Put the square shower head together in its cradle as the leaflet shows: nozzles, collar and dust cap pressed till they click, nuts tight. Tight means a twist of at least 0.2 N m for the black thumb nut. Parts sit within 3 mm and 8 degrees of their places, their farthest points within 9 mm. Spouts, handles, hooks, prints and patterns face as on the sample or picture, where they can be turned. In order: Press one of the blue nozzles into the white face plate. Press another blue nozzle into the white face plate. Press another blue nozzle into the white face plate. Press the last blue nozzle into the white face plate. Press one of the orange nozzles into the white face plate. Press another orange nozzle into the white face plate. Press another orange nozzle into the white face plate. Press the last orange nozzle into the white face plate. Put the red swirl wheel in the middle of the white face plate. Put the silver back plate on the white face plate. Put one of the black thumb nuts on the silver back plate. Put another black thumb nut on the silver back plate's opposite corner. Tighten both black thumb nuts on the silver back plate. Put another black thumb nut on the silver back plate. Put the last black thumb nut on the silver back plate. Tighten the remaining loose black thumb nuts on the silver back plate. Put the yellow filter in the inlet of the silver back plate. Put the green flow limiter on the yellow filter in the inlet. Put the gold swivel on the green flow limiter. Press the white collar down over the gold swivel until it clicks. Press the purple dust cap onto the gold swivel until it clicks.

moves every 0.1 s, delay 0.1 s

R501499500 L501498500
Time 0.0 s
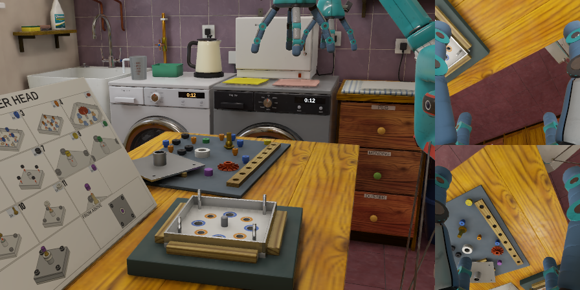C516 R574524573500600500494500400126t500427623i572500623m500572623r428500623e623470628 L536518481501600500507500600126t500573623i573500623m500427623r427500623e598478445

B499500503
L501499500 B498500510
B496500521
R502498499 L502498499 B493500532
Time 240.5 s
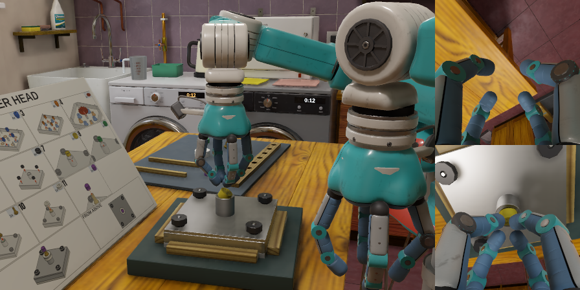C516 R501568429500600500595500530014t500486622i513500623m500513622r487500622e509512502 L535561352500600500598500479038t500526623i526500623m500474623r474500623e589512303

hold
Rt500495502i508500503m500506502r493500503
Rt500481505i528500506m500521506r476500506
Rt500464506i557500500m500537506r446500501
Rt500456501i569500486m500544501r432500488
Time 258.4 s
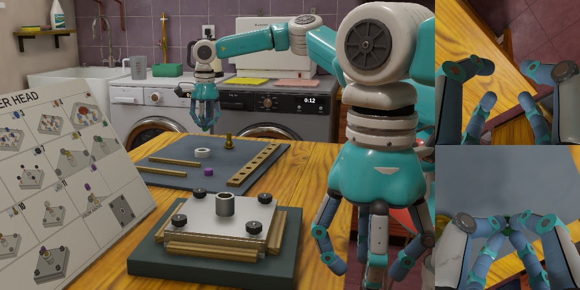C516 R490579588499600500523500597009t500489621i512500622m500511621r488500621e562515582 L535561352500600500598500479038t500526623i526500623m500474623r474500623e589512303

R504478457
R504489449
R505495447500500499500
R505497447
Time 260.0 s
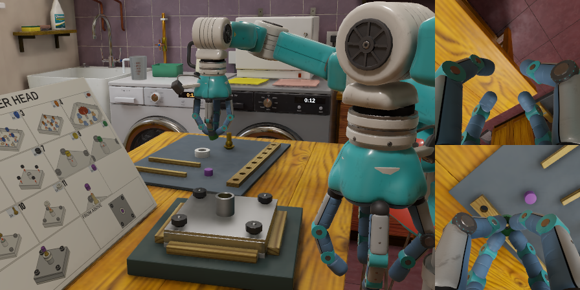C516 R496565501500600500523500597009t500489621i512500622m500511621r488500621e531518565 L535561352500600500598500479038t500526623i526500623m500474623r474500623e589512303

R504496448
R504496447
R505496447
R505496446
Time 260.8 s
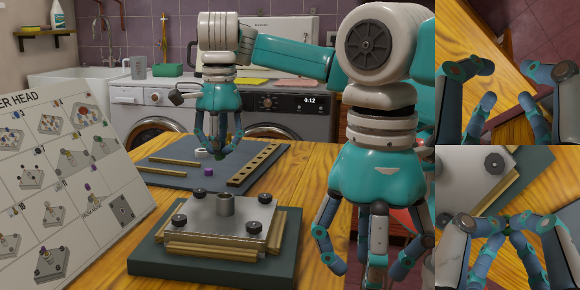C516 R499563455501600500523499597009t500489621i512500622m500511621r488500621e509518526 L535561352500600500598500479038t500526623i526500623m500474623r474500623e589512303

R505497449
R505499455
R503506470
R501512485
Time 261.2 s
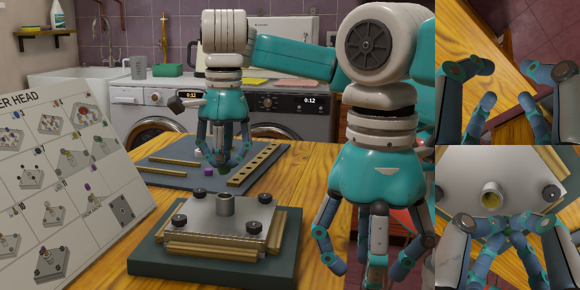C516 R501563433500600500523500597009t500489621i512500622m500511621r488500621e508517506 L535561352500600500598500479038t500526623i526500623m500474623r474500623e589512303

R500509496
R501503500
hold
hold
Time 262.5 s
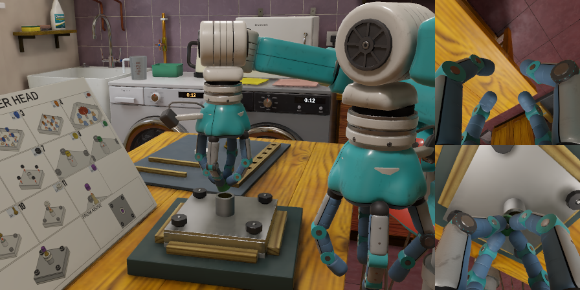C516 R501567426500600500543500590009t500489621i512500622m500511621r488500621e508519498 L535561352500600500598500479038t500526623i526500623m500474623r474500623e589512303

R498498490500518500500
R498498490500518500500
R499499491499518500500
R499500491499518501500
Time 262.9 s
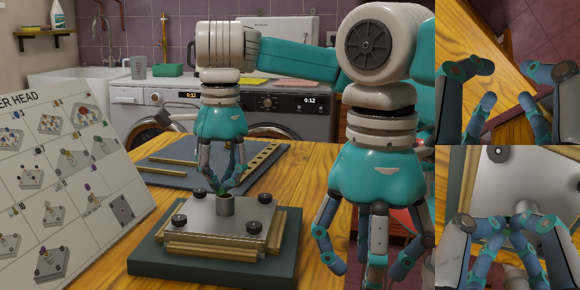C516 R500567422500600500566499575009t500489621i512500622m500511621r488500621e509518494 L535561352500600500598500479038t500526623i526500623m500474623r474500623e589512303

R499501492500517501500
R499507493500514500500
R499514494500511500500
R499518496500506500500
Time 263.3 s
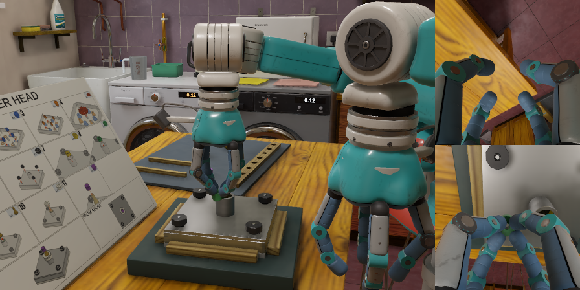C516 R499568418500600500582500557009t500489621i512500622m500511621r488500621e510518490 L535561352500600500598500479038t500526623i526500623m500474623r474500623e589512303

R500518498
R501515500
R501510501t500510494i483500489m500483489r517500490
R501505500t500503498i494500497m500494497r506500497
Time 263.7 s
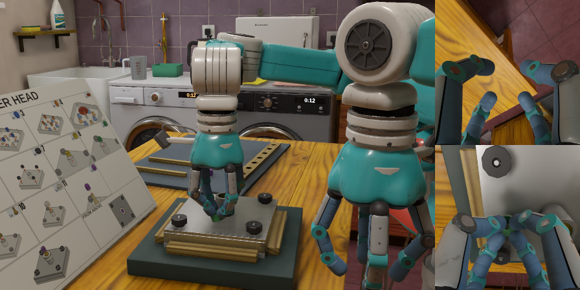C516 R498576417500600500585500552009t500489621i512500622m500511621r488500621e509522489 L535561352500600500598500479038t500526623i526500623m500474623r474500623e589512303

Rt500499500i501500500m500501500r499500500
Rt500498500i502500500m500502500r498500500
Rt500496500i504500500m500503500r497500500
Rt500495500i505500500m500504500r496500500
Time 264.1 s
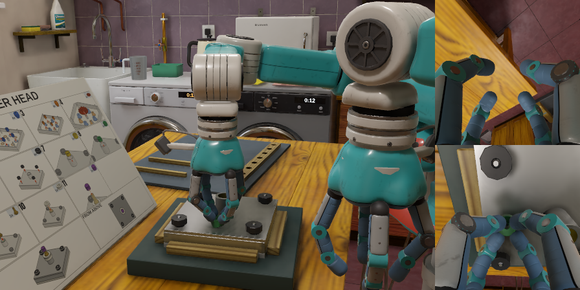C516 R499578417500600500585500552012t500488621i512500622m500513622r486500622e509523489 L535561352500600500598500479038t500526623i526500623m500474623r474500623e589512303

Rt500492501i509500501m500509501r492500501
Rt500492502i509500501
Rt500493502i507500501m500507501r494500501
hold
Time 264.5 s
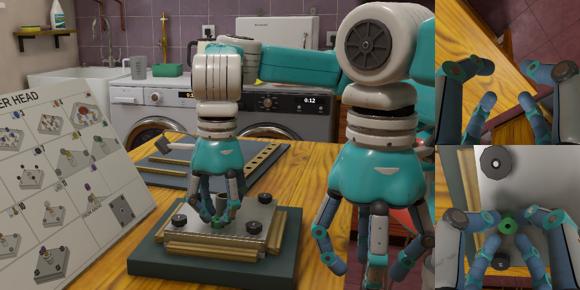C516 R498578417500600500585500552026t500480622i520500622m500520622r480500622e509523489 L535561352500600500598500479038t500526623i526500623m500474623r474500623e589512303

hold
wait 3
R501498501
R501494501
R501491500
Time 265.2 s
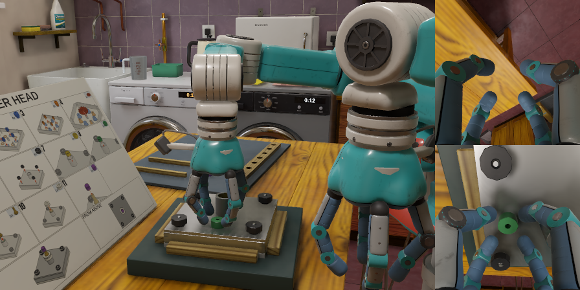C516 R498578417500600500585500552034t500476623i524500623m500524623r476500623e509523489 L535561352500600500598500479038t500526623i526500623m500474623r474500623e589512303

R501489500
R501490500
R501493500
hold
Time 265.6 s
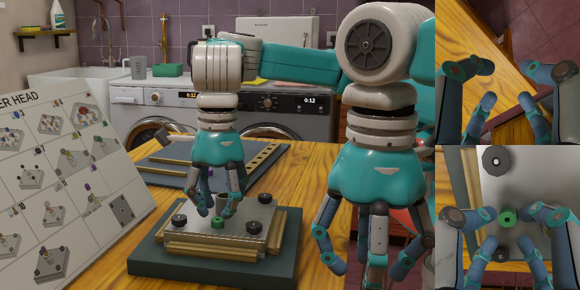C516 R498575417500600500585500552034t500476623i524500623m500524623r476500623e509521489 L535561352500600500598500479038t500526623i526500623m500474623r474500623e589512303

hold
hold
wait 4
R501505501
R501511501t500504500i497500500m500497500r503500500
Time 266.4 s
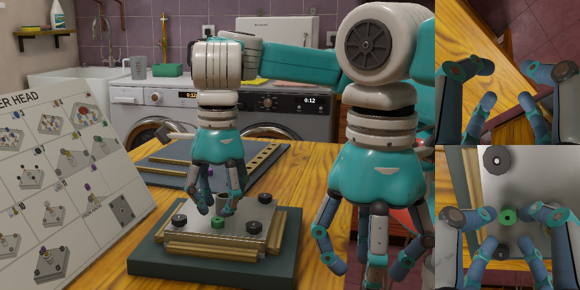C516 R499574417500600500585500552034t500476623i524500623m500524623r476500623e509521489 L535561352500600500598500479038t500526623i526500623m500474623r474500623e589512303

R500512500t500505500i491500500m500491500r509500500
R500510500i496500500m500493500
R501506500t500505500i495500500r504500500
Rt500505500i496500500m500496500r503500500
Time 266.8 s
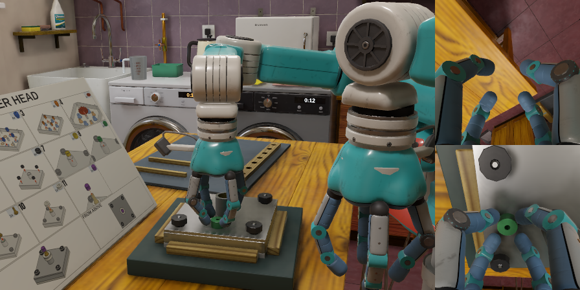C516 R498579417500600500585500552024t500481623i519500623m500518623r482500623e509524490 L535561352500600500598500479038t500526623i526500623m500474623r474500623e589512303

Rt500501499i497500499m500497499r503500499
Rt500507497i488500495m500488495r512500495
Rt500513492i480500488m500479488r521500488
R501497500t500518490i474500483m500475483r526500483
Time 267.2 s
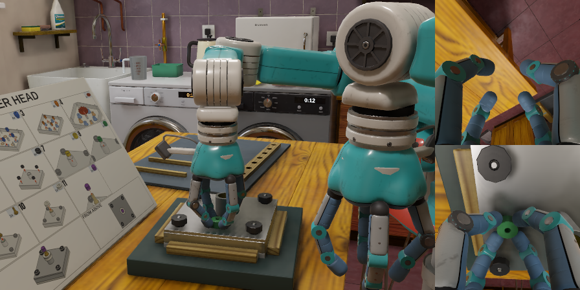C516 R499580417500600500585500552017t500484622i516500622m500515622r485500622e509524489 L535561352500600500598500479038t500526623i526500623m500474623r474500623e589512303

R501491500i475500484m500476484
R501483501t500516491i476500485
R501473503
R502467506
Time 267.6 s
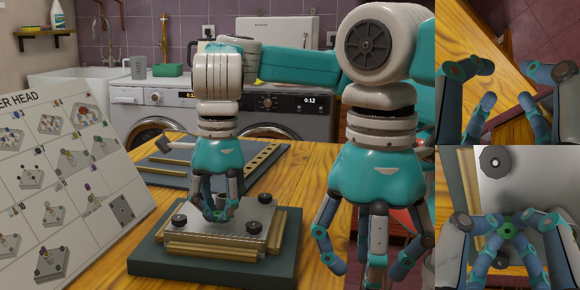C516 R499577417500600500585500552014t500486622i514500622m500513622r487500622e509522490 L535561352500600500598500479038t500526623i526500623m500474623r474500623e589512303

R506474518
R509487529e497488531
R508496529e497493530
R506499520e498498520
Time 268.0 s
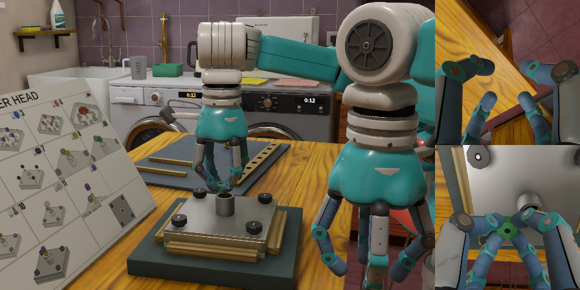C516 R500567424500600500585500552014t500486622i514500622m500513622r487500622e509516497 L535562352500600500598500479038t500526623i526500623m500474623r474500623e589512303

R504500510e498503510
R501499504e499502502
hold
hold
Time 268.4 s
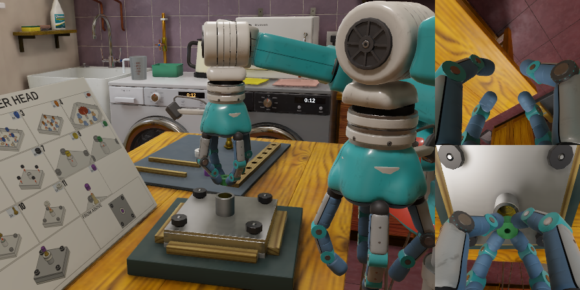C516 R502567430500600500585500552014t500486622i514500622m500513622r487500622e508516503 L535561352500600500598500479038t500526623i526500623m500474623r474500623e590512303

R501504499
R501510499
R500512499
R500510500
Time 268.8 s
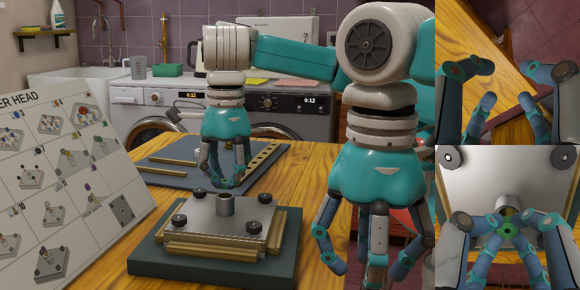C516 R502569430500600500585500552014t500486622i514500622m500513622r487500622e508517502 L535561352500600500598500479038t500526623i526500623m500474623r474500623e590512303

R501505500
hold
hold
hold
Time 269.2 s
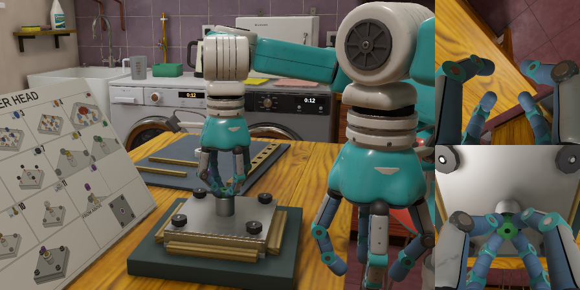C516 R502573429500600500585500552014t500486622i514500622m500513622r487500622e508519502 L535561352500600500598500479038t500526623i526500623m500474623r474500623e589512303

R501499501
Rt500512494i481500490m500482490r519500489
Rt500504498i493500497m500493497r507500497
Rt500499500i501500500m500501500r499500500
Rt500498500i502500500m500502500r498500500
Rt500497500i503500500m500503500r497500500
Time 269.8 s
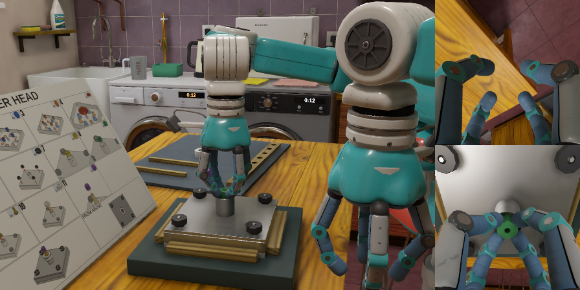C516 R502572430500600500585500552017t500484622i516500622m500515622r485500622e508519502 L535561352500600500598500479038t500526623i526500623m500474623r474500623e589512303

Rt500496500i504500500m500504500r496500500
Rt500494500i507500500m500508500r491500500
Rt500495501m500507501r491500501
Rt500496501i504500501r494500501
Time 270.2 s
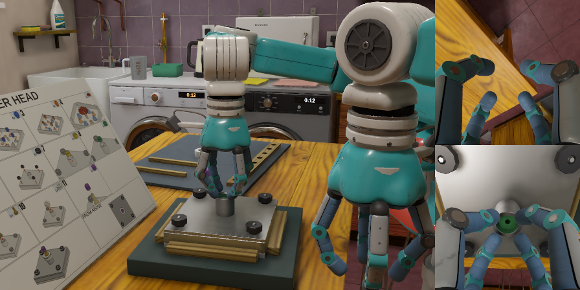C516 R502573430500600500585500552028t500479622i521500622m500520622r480500622e508519502 L535561352500600500598500479038t500526623i526500623m500474623r474500623e589512303

hold
hold
Ri501500500m500501500
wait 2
R501498500
R501492500
R501485500
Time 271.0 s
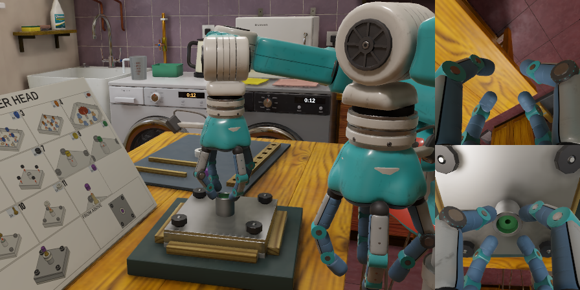C516 R502572430500600500585500552034t500476623i524500623m500524623r476500623e508519502 L535561352500600500598500479038t500526623i526500623m500474623r474500623e589512303

R501482500
R501483501
R501489501
hold
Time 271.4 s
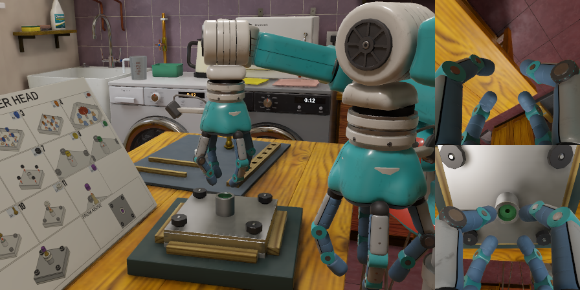C516 R502566430500600500585500552034t500476623i524500623m500524623r476500623e508516502 L535561352500600500598500479038t500526623i526500623m500474623r474500623e589512303

hold
hold
R501499509500499500500t500502499i497500499m500498499r503500499
R501500519500497500500t500508497i489500496m500489496r511500496
R502501533500495500500t500502499i497500499m500498499r503500499
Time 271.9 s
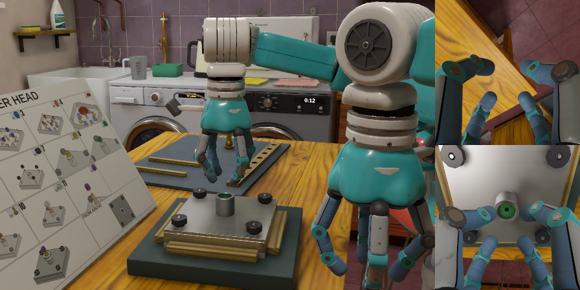C516 R502566431500600500585500553034t500476623i524500623m500524623r476500623e508515503 L535562352500600500598500479038t500526623i526500623m500474623r474500623e589512303

R503501543500493500500t500507497i489500496m500489496r511500496
R503501550500492500500t500498502i503500502m500503502r497500502
R503501553501492500500t500503499i494500498m500494498r505500498
R503501554501491500500t500497502i505500503m500505503r495500503
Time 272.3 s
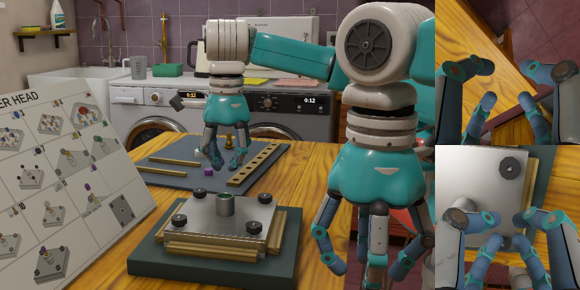C516 R502567448500600500580500560020t500483621i516500620m500516620r485500620e509516521 L535561352500600500598500479038t500526623i526500623m500474623r474500623e590512303

R503501553500491500500
R503502553500492500500
R503501553501492500500
R503501553501491500500
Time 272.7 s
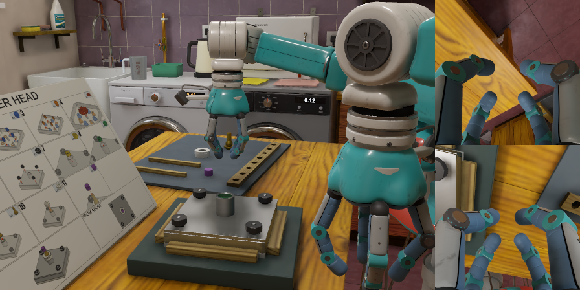C516 R503568471500600499571501570026t500480623i520500623m500520623r480500623e515518543 L535561352500600500598500479038t500526623i526500623m500474623r474500623e590512303

R503501553500491499500e534498546
R504502553500492499500e537496541
R504501553501492500500e540495538
R503501554501491500500
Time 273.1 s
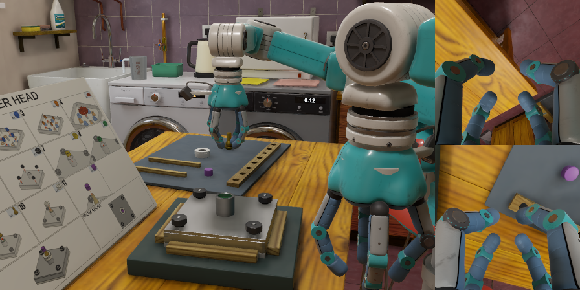C516 R504569494500600499562500579027t500480623i520500623m500520623r480500623e529517563 L535562352500600500598500479038t500526623i526500623m500474623r474500623e589512303

R503501553500491500500
R503501553500491500500
R503501552501491500500
R502501552501492500500
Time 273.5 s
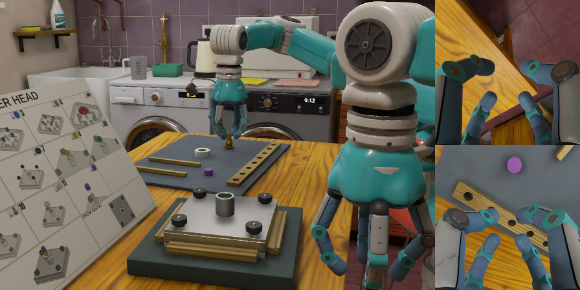C516 R505570517500600499551501586027t500480623i520500623m500520623r480500623e549515576 L535561352500600500598500479038t500526623i526500623m500474623r474500623e589512303

R502501552500492500500
R503501553500491499500
R503501553500491499500
R503501553500491500500
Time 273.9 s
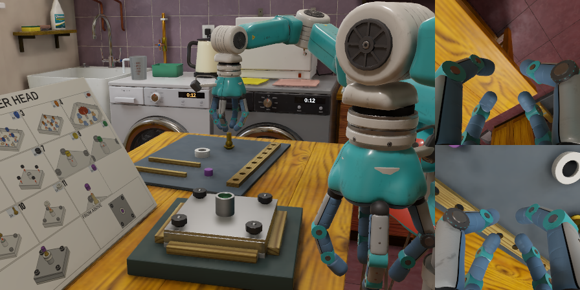C516 R506571540500600500540500592027t500480623i520500623m500520623r480500623e566511582 L535561352500600500598500479038t500526623i526500623m500474623r474500623e589512303

R502501552500491501500
R502501550501491500500
R502503545500492500500
R501508531500495500500
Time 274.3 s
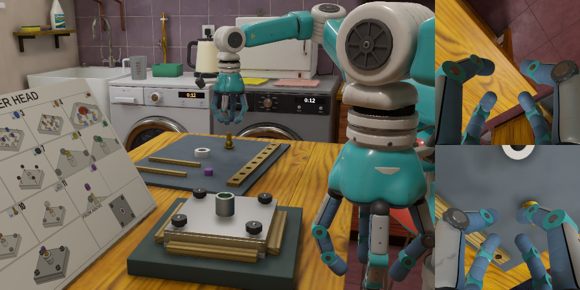C516 R506572563500600500528500596027t500480623i520500623m500520623r480500623e576508582 L535561352500600500598500479038t500526623i526500623m500474623r474500623e589512303

R501512516
R501509506501499500500
hold
hold
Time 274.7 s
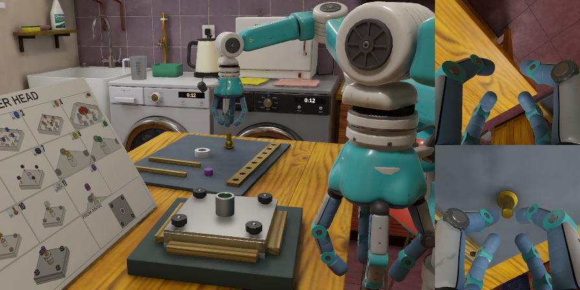C516 R507576572500600500523500597027t500480623i520500623m500520623r480500623e578507582 L535561352500600500598500479038t500526623i526500623m500474623r474500623e589512303

hold
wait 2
R499498499
hold
hold
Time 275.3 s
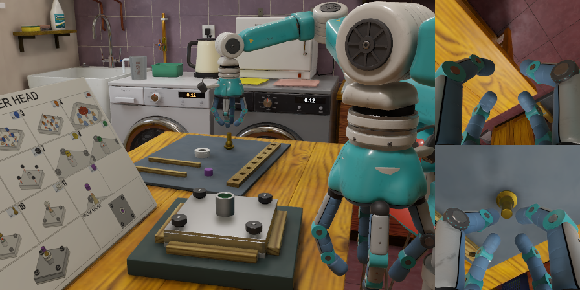C516 R507576572500600500523500597027t500480623i520500623m500520623r480500623e578508582 L535561352500600500598500479038t500526623i526500623m500474623r474500623e589512303

R501499500
hold
R501500500
R501504500
R501509500
R500512499
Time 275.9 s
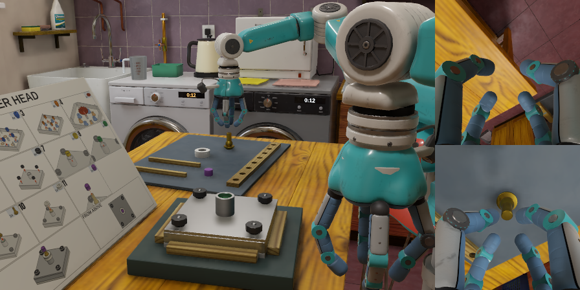C516 R507577572500600500523500597027t500480623i520500623m500520623r480500623e577508582 L535561352500600500598500479038t500526623i526500623m500474623r474500623e589512303

R500513499t500504500i496500500m500496500r504500500
R500512500t500510500i495500500m500495500r505500500
R500510500t500504500i495500500m500495500r505500500
R500505500t500505500i494500500m500495500r506500500
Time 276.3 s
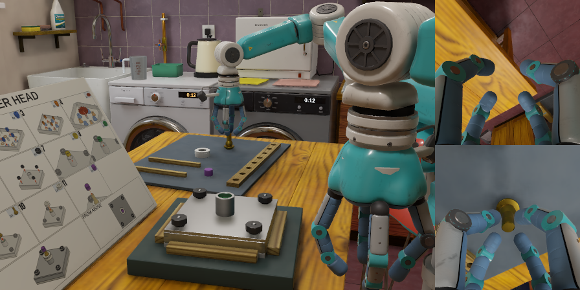C516 R507582572500600500523500597021t500483623i518500623m500518623r482500623e576508582 L535561352500600500598500479038t500526623i526500623m500474623r474500623e589512303

Rt500503500i494500500m500495500r506500500
Rt500502499i496500498m500497498r504500498
Rt500510495i486500492m500485492r515500492
Rt500516490i477500484m500476484r524500484
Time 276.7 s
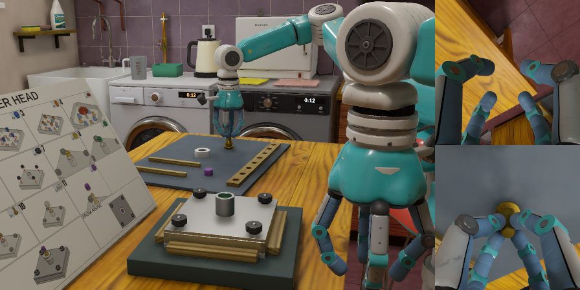C516 R506584572500600500523500597012t500488623i513500623m500514623r487500624e575508582 L535561352500600500598500479038t500526623i526500623m500474623r474500623e589512303

R501497500t500519488i473500481m500472481r528500480
R501490500t500519488i473500481m500473481r527500480e503502501
R501480498t500519487i473500480m500473480r527500479
R500470490r528500479
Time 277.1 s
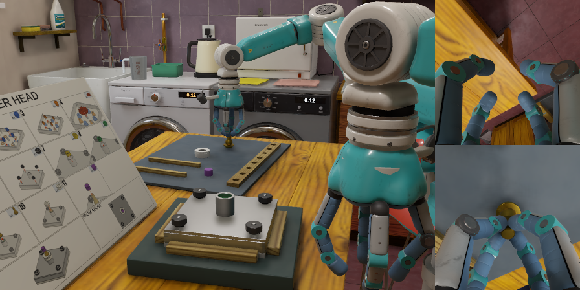C516 R507583572500600500523500597008t500490622i510500622m500511622r489500622e576509583 L535561352500600500598500479038t500526623i526500623m500474623r474500623e589512303

R500465479
R499471466t500520486i471500478m500471478r530500477
R499481455
R499489449
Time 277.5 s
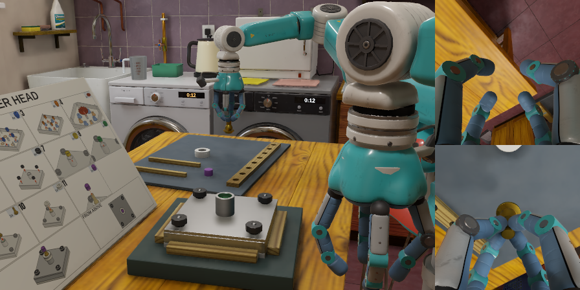C516 R506570563500600500523500597008t500490622i510500622m500511622r490500622e576508582 L535561352500600500598500479038t500526623i526500623m500474623r474500623e589512303

R499492448
R499493447
R498493448
R498493448
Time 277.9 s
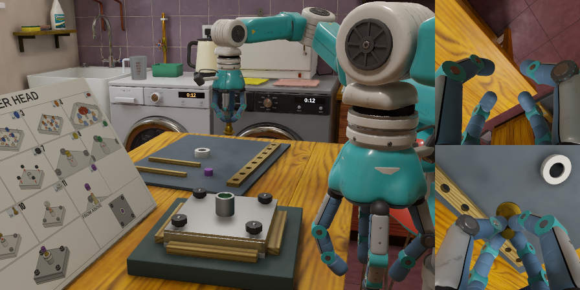C516 R506567540500600500523500597007t500490622i510500622m500511622r490500622e566511582 L535561352500600500598500479038t500526623i526500623m500474623r474500623e589512303

R498494448e460506487
R499494448
R498492448
R498493448
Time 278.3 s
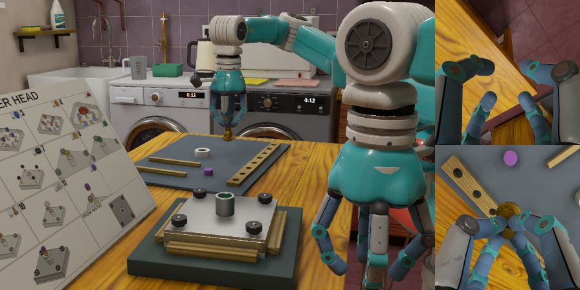C516 R505564517500600500523500597007t500490622i510500622m500511622r490500622e548514576 L535561352500600500598500479038t500526623i526500623m500474623r474500623e589512303

R498493448500500501500
R499493448
R498492448e463498461
R498493448499500500500t500521485e467496458
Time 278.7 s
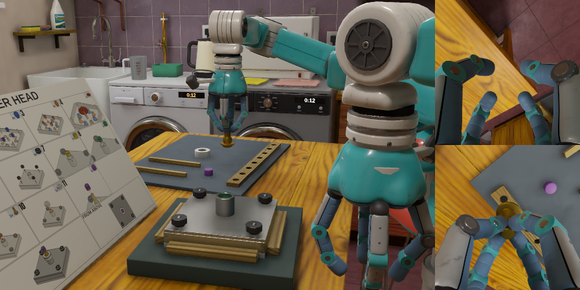C516 R504562495500600501523499597007t500490622i510500622m500511622r490500622e529516562 L535561352500600500598500479038t500526623i526500623m500474623r474500623e589512303

R499493447
R499493447
R498492447
R498492448
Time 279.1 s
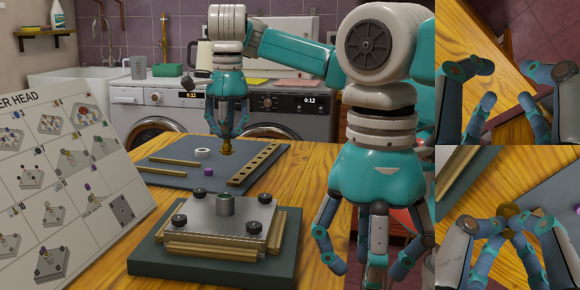C516 R503559472500600500523500597007t500491622i510500622m500511622r490500622e516515543 L535561352500600500598500479038t500526623i526500623m500474623r474500623e589512303

R499493448
R499493448
R499493448
R499494450
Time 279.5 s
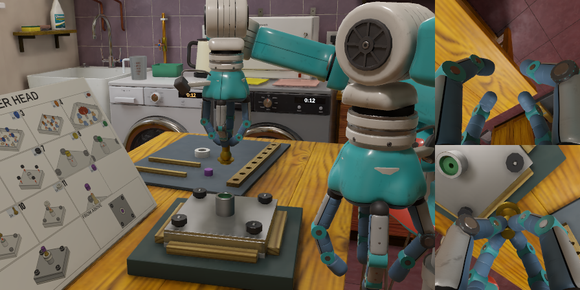C516 R502557449500600500523499597007t500491622i510500622m500511622r490500622e509513520 L535561352500600500598500479038t500526623i526500623m500474623r474500623e589512303

R499497455
R500505471
R500512486
R500510497
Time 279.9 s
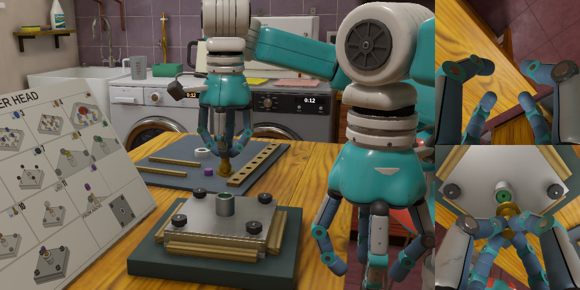C516 R502557430500600501523499597007t500491622i510500622m500511622r490500622e509513502 L535562352500600500598500479038t500526623i526500623m500474623r474500623e589512303

R501503500
hold
hold
hold
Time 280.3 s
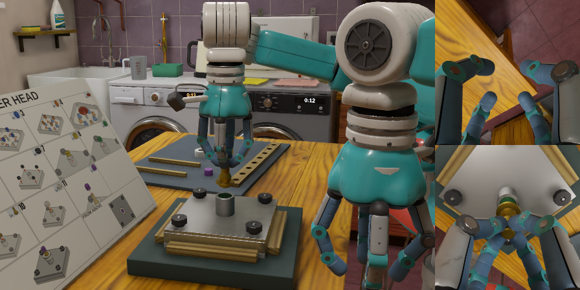C516 R502560429500600500523500597007t500491622i510500622m500511622r490500622e509514501 L535561352500600500598500479038t500526623i526500623m500474623r474500623e589512303

hold
hold
R501498501
hold
Ri472500479
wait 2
R502504500
R502509499
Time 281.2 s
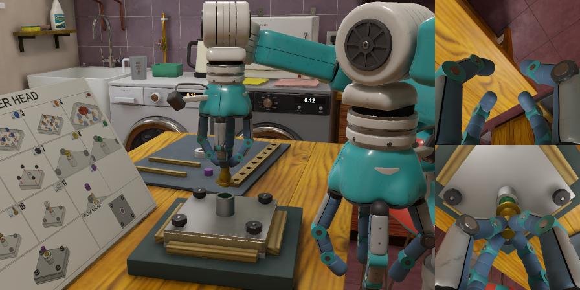C516 R502560430500600500523500597007t500491622i510500622m500511622r490500622e509514502 L535561352500600500598500479038t500526623i526500623m500474623r474500623e590512303

R501510499
R501508500
R501507501
R501506500
